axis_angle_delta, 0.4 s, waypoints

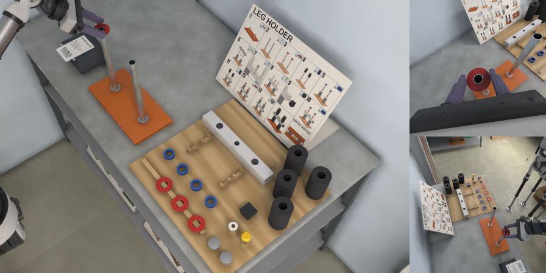R 781 394 1076, 65 -36 -67, -48 -88 0, 51. Camera 324 -583 2039, 37 41 -83, 74 -67 0

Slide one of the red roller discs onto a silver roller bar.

position: 0.0 0.0 -14.1; gripper: 4.1
